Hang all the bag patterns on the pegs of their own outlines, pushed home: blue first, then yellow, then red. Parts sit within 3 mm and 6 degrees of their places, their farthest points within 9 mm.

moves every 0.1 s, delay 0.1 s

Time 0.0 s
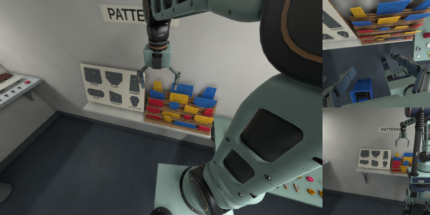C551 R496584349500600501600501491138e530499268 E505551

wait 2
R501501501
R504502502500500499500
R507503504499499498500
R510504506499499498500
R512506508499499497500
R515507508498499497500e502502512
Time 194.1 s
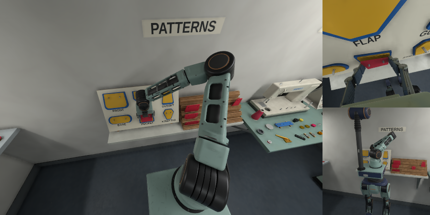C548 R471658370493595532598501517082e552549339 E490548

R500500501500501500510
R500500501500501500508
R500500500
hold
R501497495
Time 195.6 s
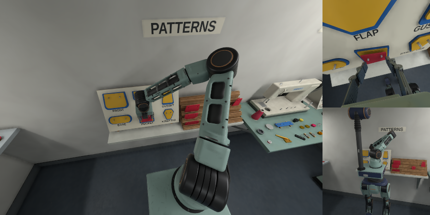C548 R472656366495595532599500517063e552545337 E490548

hold
R500500501
R499502505
R498505509
R498506512
R498505512e501510505
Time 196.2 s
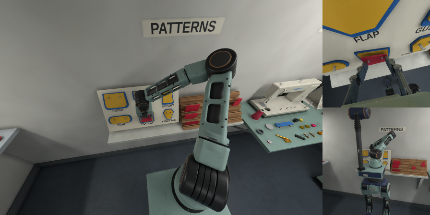C548 R472657368495595532599500517063e551547338 E490548

R499504509e502507503
R499503508
hold
hold
R499504509
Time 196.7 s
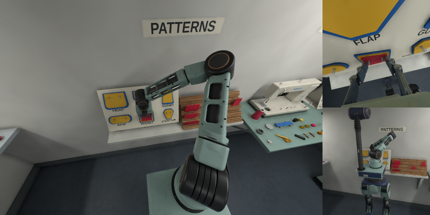C548 R471657370495595531599500517063e551548339 E490548

R498504510
R498505511
hold
hold
R500502505501500501540
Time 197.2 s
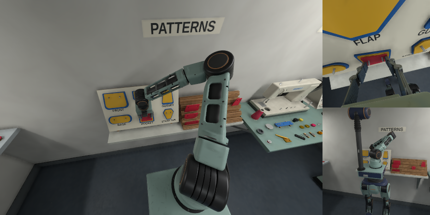C548 R471657370495595531599500517064e551548340 E490548

R501498497501500501540
R505491484501500501540
R511484470501500500540e511482486
R522477467501500500538e520476477
R532475472501500500500e530473468
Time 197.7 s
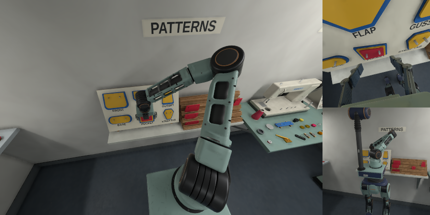C548 R477651359494594532599501517109e557540332 E490548

R542477482501500500500e539476461
R548480493502500500500e544482456
R551483503502500500500e546488453
R553486508503500500500e544494452
R554489511503500500500e542499451
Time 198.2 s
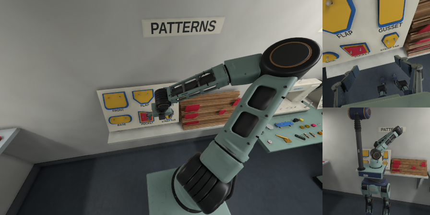C548 R503640357493593537599501517120e581532307 E490548

R552492511503500500500e537504453
R554494512504500500500e534507451
R554496512505501500500e531508451
R553498511506501501500e526512453
R553500509506500501500e523514452
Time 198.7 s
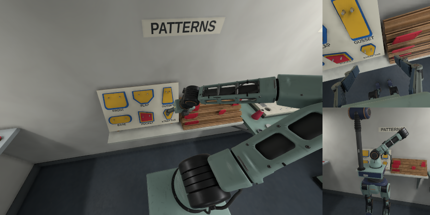C548 R532637363491589544599501517120e599537281 E490548

R554504507507500500500e521518453
R554508505509501501500
R548515502511501501500
R540521500512501501500e521541458
R525526501512500502500
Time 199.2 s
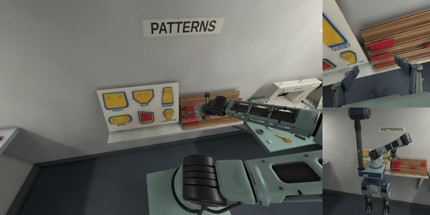C548 R559643365489580559599500517120e610551256 E490548

R513530504511500502500
R501531510507501500500
R496529513503501500500
R495522513
R497513508
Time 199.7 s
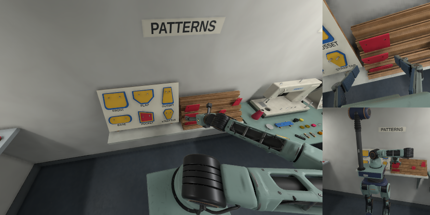C548 R561658370488572568599501517120e618579254 E490548

R499506505
R500503503
hold
hold
hold
R499503504
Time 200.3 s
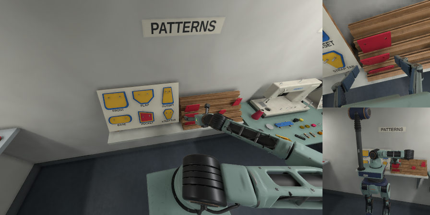C548 R560660371488573568599500517120e618581257 E490548

R498507508499500499500
R498510510
R498511510
R498510509
R499508507
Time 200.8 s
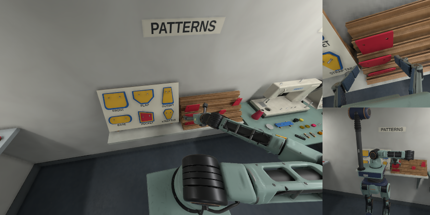C548 R559665376489573567599500517120e618586263 E490548

R499505504
R500502502
hold
hold
R500500500500500500475
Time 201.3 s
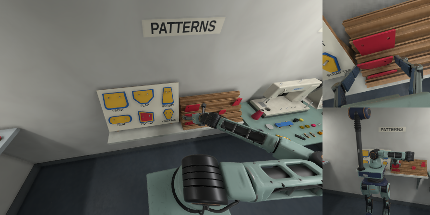C548 R559667377489573567599500517120e619587265 E490548

hold
hold
hold
hold
hold
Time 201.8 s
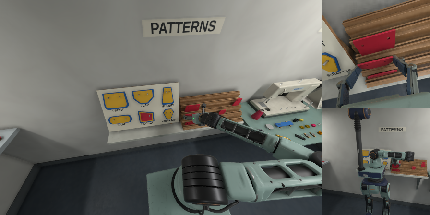C548 R559667377489573567599500517107e619587265 E490548

hold
hold
R500493500
R500484500
R498472499
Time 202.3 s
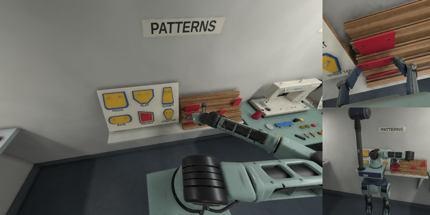C548 R559663377489573567599500517106e618584264 E490548

R496463498
R490455496498500500500
R483451494496500500500
R475453491493500499500
R469457489491500498500
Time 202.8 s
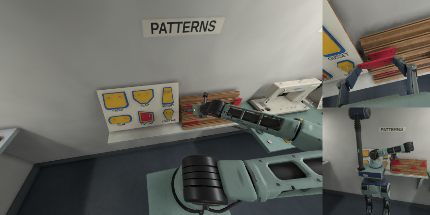C548 R552639375490577563599500516106e612557266 E490548

R462463487491499498500
R458466487491499499500
R456470487492499499500e478470523
R453473487492500499500e478475527
R451477487493500499500e475477529
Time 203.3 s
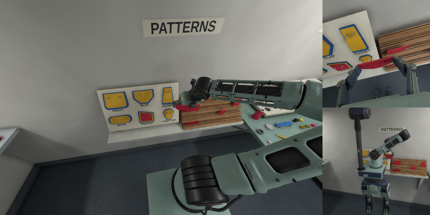C548 R529621367492587549599500516106e599536278 E490548

R449479488493499499500e472478531
R449482490494499500500e469480532
R447484492494500500500e465480534
R446487495494500499500e460481535
R445491499495499499500e457484534
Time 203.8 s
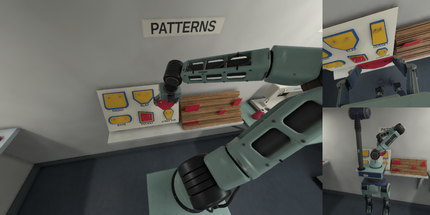C548 R501612362494592539599499517106e580524296 E490548

R445496505496499500500e455488534
R447500512497500501500e455494536
R453506523498500501500e458503538
R461512532e465513539
R474515535500499501500e476517533
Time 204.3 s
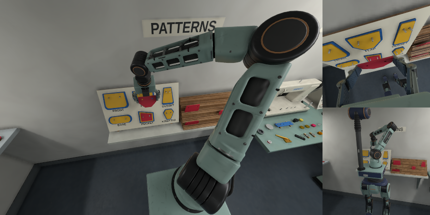C548 R474613371495594533599499517106e556523316 E490548

R485515533e484516526
R493511525e492512516
R498507515e497508509
R500504508
R500502505
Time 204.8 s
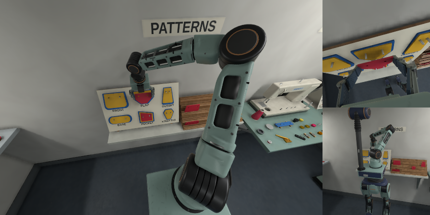C548 R469619382494594533598500518106e551529325 E490548

hold
hold
hold
R500501504498500499500
R499502508496500499500
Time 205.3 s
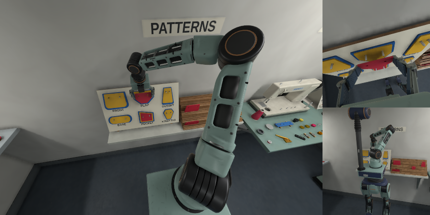C548 R469619383494595532598500518106e550529326 E490548

R498503508
R498503506
R499503506
R499504508
R499503507
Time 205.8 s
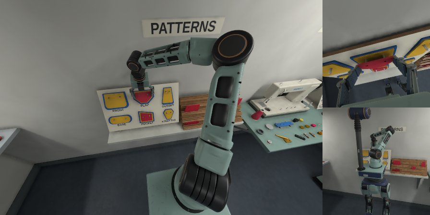C548 R468621387495595530598500518106e549532329 E490548

R499502505
R500501503
hold
R500500501
hold
R500500501500500500510
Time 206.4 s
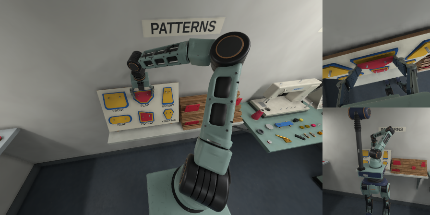C548 R468621389495595530598500518106e548533330 E490548

R500500501500500500508
hold
hold
R500499498
R502494491
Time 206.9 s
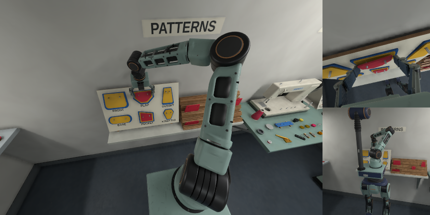C548 R468621388495595530598500518114e548533329 E490548

R503490486e506493491
R502491488
R501496494
hold
hold
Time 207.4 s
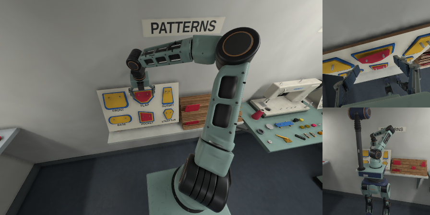C548 R469618384495595530598500518114e550530326 E490548

R500500500500500500473
hold
hold
hold
hold
hold
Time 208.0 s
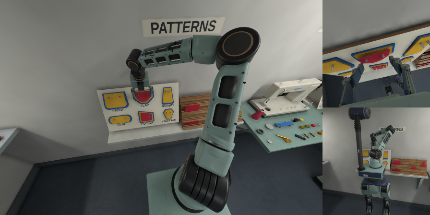C548 R469618384495595530598500518087e550530326 E490548

R500500501
R499502505
R498505509
R498506512
R498505512
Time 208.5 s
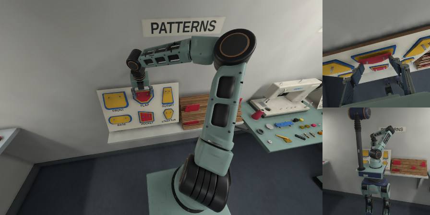C548 R469619387495595530598500518087e549532328 E490548

R499504508
R499504508
hold
hold
R500501501500500501504
R502497494e506496495
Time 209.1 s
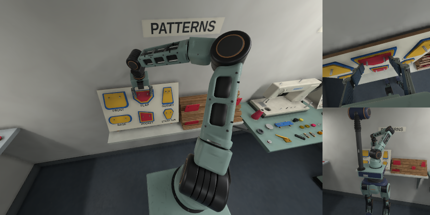C548 R468619388495596529599500517087e548532329 E490548

R506492482501500500500e511489487
R513486470502500500469e516482477
R523484466503499500500e525477466
R534485467504500501500e532477457
R543488472505500501500e538482453
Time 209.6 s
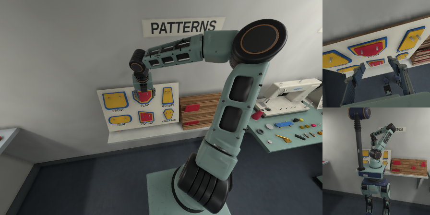C548 R478613373494594534598500517068e560522314 E490548

R548491477506500501500e542491453
R551494484505500501500e545500455
R553497488504500501500e546508457
R554498491504500500500e545515459
R554499493504500500500e543520459
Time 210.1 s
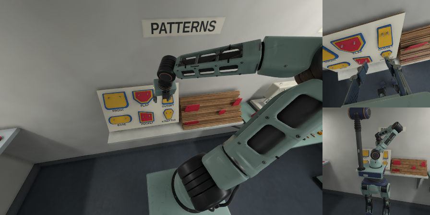C548 R506609364492590544598500518061e584524289 E490548

R554500495504500500500e540524458
R554501497504501500500e536527457
R553501498503501500500
R554502499503500500500
R554502500503500500500
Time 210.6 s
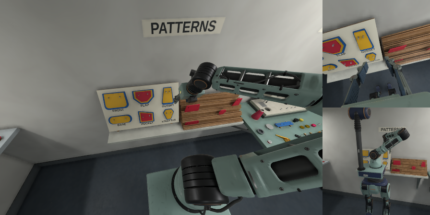C548 R536610363490586550598501518061e603539265 E490548

R554503501503500500500
R553504502503501500500e514531466
R554504503503501500500e512532469
R554504504503500500500e509530472
R553504504503500500500e506527476
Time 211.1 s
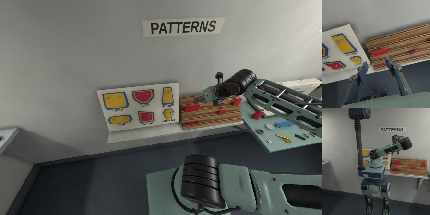C548 R565612364489583555598501518061e611558246 E490548

R552505505503501500500e505526480
R552505506503501500500e504524486
R552506506503500500500e503522490
R553507507503500500500e503521493
R552507508503501500500e504522498
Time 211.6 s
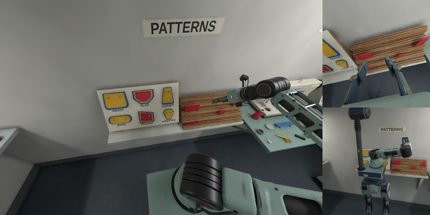C548 R595615367488579560598501518061e614572239 E490548

R552507509503501500500e504521501
R552508510e504519504
R551509510503501499500e505520510
R551510511503501500500e505520512
R551512513503500500500e504517514
